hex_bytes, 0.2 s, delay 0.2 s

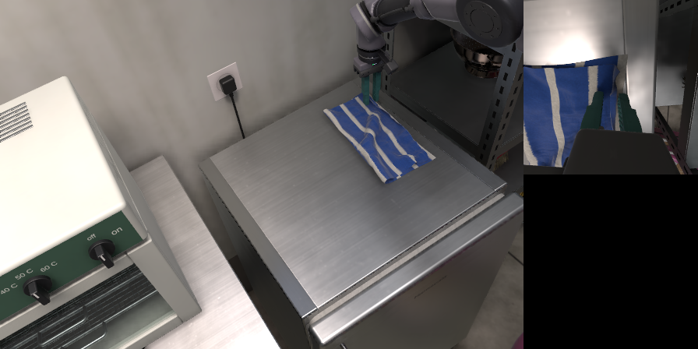R 151 824 923, 0 100 0, 94 0 34, 18. Camera 843, -14 76 64, 98 18 0

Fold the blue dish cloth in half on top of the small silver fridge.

7F7800766800800800B1F
